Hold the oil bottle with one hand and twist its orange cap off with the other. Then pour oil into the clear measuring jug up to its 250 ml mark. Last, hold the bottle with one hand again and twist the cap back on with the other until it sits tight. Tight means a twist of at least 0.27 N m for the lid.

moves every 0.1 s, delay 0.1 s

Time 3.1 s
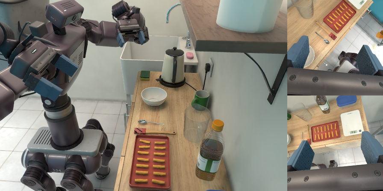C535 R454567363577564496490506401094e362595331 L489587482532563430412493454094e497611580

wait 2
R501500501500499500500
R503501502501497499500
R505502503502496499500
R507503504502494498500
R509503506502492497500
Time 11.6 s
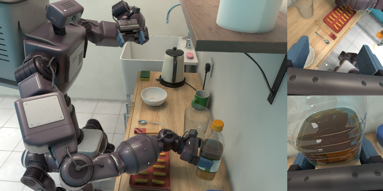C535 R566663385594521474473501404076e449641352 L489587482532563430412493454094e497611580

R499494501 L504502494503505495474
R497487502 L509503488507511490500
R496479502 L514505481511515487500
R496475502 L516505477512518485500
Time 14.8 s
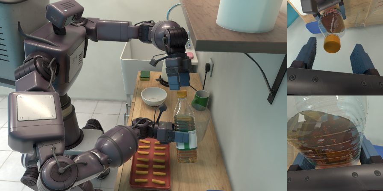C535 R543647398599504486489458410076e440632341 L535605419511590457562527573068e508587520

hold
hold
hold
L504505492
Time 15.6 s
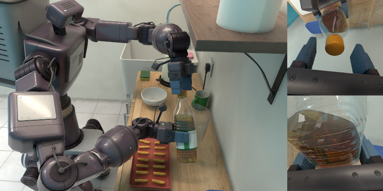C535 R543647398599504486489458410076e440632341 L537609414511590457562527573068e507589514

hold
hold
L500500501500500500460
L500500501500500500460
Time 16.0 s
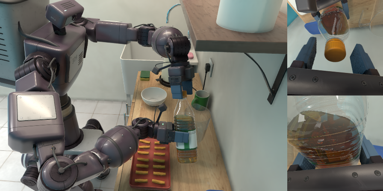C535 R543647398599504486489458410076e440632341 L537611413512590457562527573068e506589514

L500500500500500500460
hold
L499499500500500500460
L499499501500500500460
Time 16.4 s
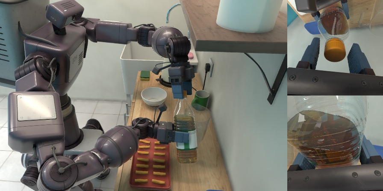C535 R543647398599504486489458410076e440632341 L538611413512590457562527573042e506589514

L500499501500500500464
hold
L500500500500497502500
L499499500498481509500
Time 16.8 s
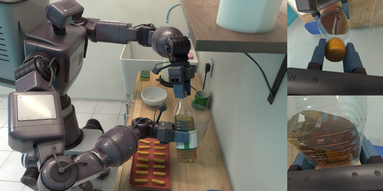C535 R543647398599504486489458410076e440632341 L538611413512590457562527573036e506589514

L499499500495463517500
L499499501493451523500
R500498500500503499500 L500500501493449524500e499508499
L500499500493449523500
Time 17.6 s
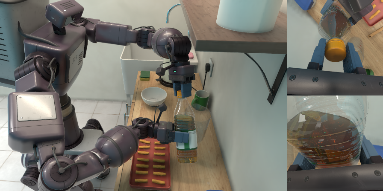C535 R543647398599503485487460409076e440632341 L537611413511590458440540570036e506593513

L500499500493450522500
L500498499493450521500e499508498
L501499499493449521500
L501499499493449522500
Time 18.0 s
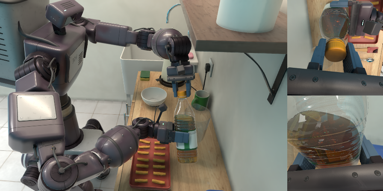C535 R544647398599503485487460409076e440632341 L537611413510590457402516511035e506596512

L501499500494449521500
L501499500494449521500
L501499500494448521500
L502499500494448521500
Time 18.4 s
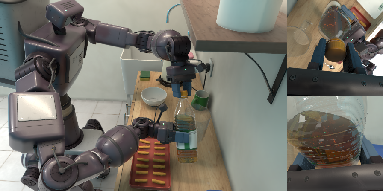C535 R544647398599504485487460409076e441632341 L537611413509590456418482446035e505598511

L502499501495449521500e498508496
L502499501495449521500
L502500501495449522500
L502500501495449522500
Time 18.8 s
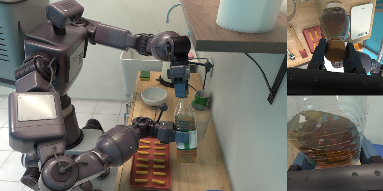C535 R544647398599505484488460409076e441632341 L537611413510589456471460413035e504601510

L502500502496449522500
R498497500498499498500 L501499501496449522500
L501499501496449523500e496508493
L501500502495449523500
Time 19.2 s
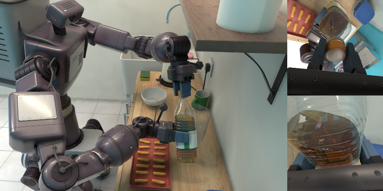C535 R544647398599505485488459410076e441632341 L537610413511589456554457427035e503605508

L501500502495453522500
L501497503498469514500
L500494503499487506500
hold
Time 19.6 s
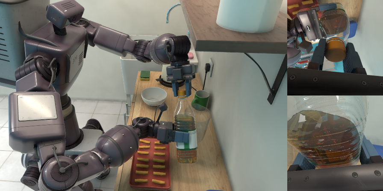C535 R543647398599504485488458410076e441632341 L537610413511590457591474469035e502606506

L500498502
hold
hold
hold
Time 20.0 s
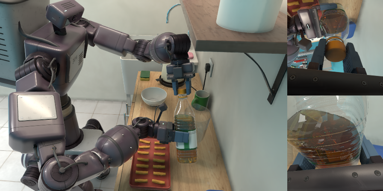C535 R543647398599504485488458410076e441632341 L537609414511590457592474469035e502607506

L498487508
L494477518501500499500
L488480534501499497500
R500498501 L480497544501498496500
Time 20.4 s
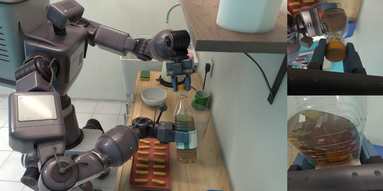C535 R543647398599504485488458410076e441632341 L537605417512590457591473469035e503605509

R505499500495500501500 L479518547501496497500e501535542
R510499498491501503500 L480532543501495498500
R515497496486502504500 L482543537501494499500
R518498496483502505500 L483548533501494499500
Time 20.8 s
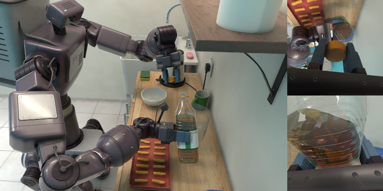C535 R546647398599505484489451413076e444630342 L528611436519589459592469475035e503620528

R522498496481502506500 L485551531500494500500
R522499495481503507500 L486550529500494501500
R520497495481503506500 L486550529500494501500
R518497496481502505500 L486550529500493500500
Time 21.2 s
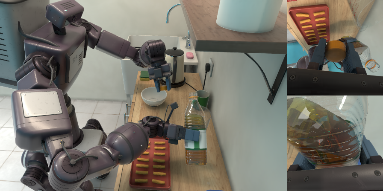C535 R555647396597509479492430429076e451626344 L523631448523589461593469483035e497636542

R516498496481502505500 L486550529500493500500
R513497497480502505500 L486549529499493500500
R508495498480502503500 L486548528499494500500
R503494500482501502500 L486546527499494500500
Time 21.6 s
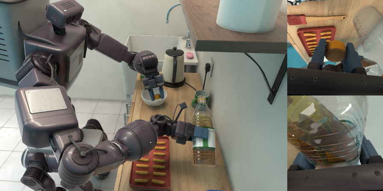C535 R561647395596510474496413451076e457622346 L518651460526589462595469492035e486649556

R500494500485500501500 L489537522500495500500
R500495500489500501500 L492527516500496500500
R500497500494500500500 L496514509
R500497500 L497506503500499500500
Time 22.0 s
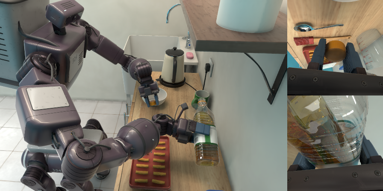C535 R561646394596507473497405468076e458620347 L514665468529589464595468499035e478656563

hold
R499498500499500500500
hold
hold
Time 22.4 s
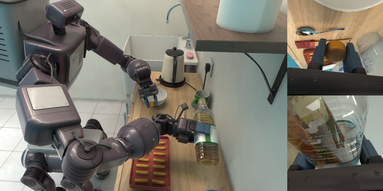C535 R561646395596507473498405469076e458620347 L514665468529589464595468499035e478656563

hold
L500499500
hold
hold
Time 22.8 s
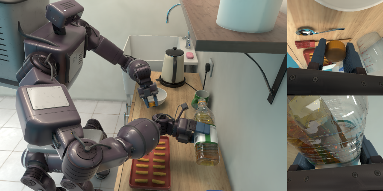C535 R561646395596507473498405469076e458620347 L514665468529589464595468499035e478656563

L500500500
hold
hold
hold
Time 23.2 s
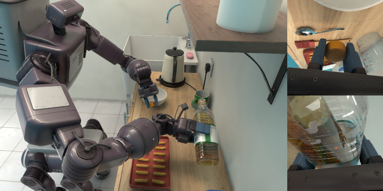C535 R561646394596507473498405469076e458620346 L514665468529589464595468499035e478656563

hold
hold
hold
R499496498496500500500
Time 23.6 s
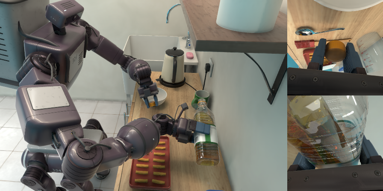C535 R561646394596507473498405469076e458620346 L514665468529589464595468499035e478656563

R499493497492500500500
R499491496489500500500
R500491497490500501500
R500492497492500501500
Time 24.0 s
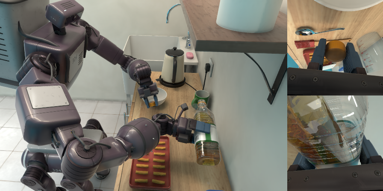C535 R561644393596505472498403477076e458618346 L514665468529589464595468499035e478656563

R500492498493500500500
R499494498494500500500
R499494498495500500500
R499494497496500500500
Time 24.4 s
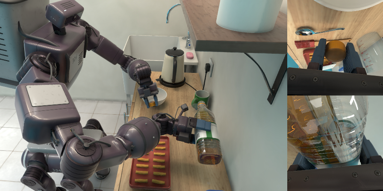C535 R561642392596503472499401488076e459615345 L514665468529589464595468499035e478656563

R499494497497500499500
R499495497497500499500
R500496498497500500500
R500496499497500500500
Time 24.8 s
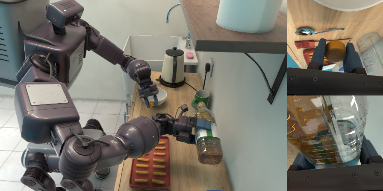C535 R561640391596502472499400492076e458615344 L514665468529589464595468499035e478656563

R500496499
R499497500
hold
hold
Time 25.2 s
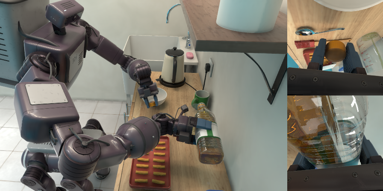C535 R561640391596501472500400494076e458614344 L514665468529589464595468499035e478656563

hold
hold
hold
hold
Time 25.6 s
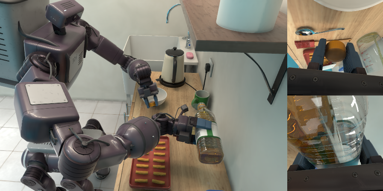C535 R561640391596501472500400494076e458614344 L514665468529589464595468499035e478656563

hold
hold
hold
hold
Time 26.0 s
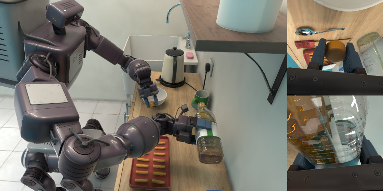C535 R561640391596501472500400494076e458614344 L514665468529589464595468499035e478656563

hold
hold
R500498499499500500500
R500497499498500500500
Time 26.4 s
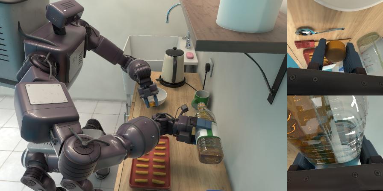C535 R561640391596501472500400494076e458614344 L514665468529589464595468499035e478656563

R499496499497500500500
R499496500
hold
hold
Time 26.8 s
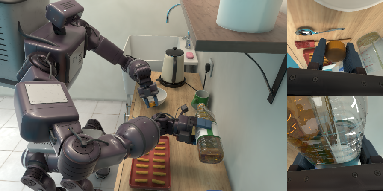C535 R561639390596501472500400497076e458613344 L514665468529589464595468499035e478656563

hold
hold
hold
hold
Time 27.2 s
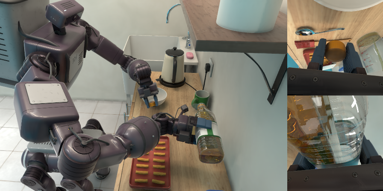C535 R561639390596501472500400497076e458613344 L514665468529589464595468499035e478656563

hold
hold
hold
hold
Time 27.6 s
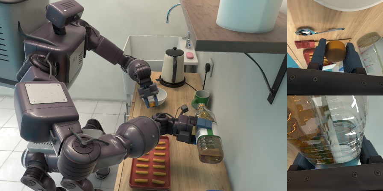C535 R561639390596501472500400497076e458613344 L514665468529589464595468499035e478656563

hold
hold
hold
hold
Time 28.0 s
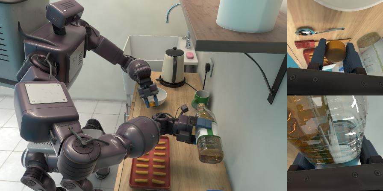C535 R561639390596501472500400497076e458613344 L514665468529589464595468499035e478656563

hold
hold
hold
hold
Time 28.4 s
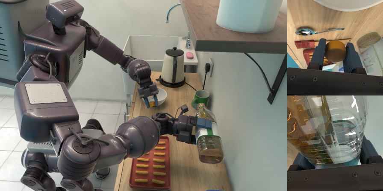C535 R561639390596501472500400497076e458613344 L514665468529589464595468499035e478656563

hold
hold
hold
hold
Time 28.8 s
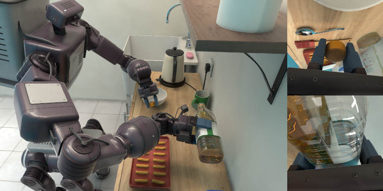C535 R561639390596501472500400497076e458613344 L514665468529589464595468499035e478656563

hold
hold
hold
hold
